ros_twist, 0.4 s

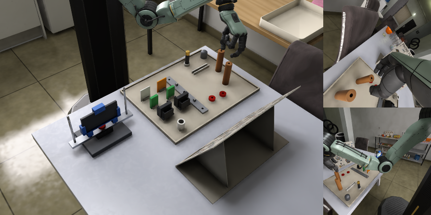R 289 601 936, 13 -21 -97, 80 60 -2, 44, tips 19 25 149, 30 88 150, 8 88 150, -14 48 79. Base. Camera 1455 265 1778, -70 3 -71, 4 100 1

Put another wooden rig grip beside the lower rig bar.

twist: {linear: {x: 0.052, y: 0.008, z: -0.037}, angular: {x: 0.41, y: 0.33, z: -0.01}}
gripper: {position: 0.036}
thumb: {thumb_x: 0.000, thumb_y: 0.009, thumb_z: 0.000}
index: {index_x: 0.002, index_y: 0.001, index_z: 0.000}
middle: {middle_x: 0.000, middle_y: -0.009, middle_z: -0.001}
ring: {ring_x: 0.000, ring_y: 0.000, ring_z: 0.002}
cmd_vel: {linear: {x: 0.000, y: 0.000}, angular: {z: 0.000}}
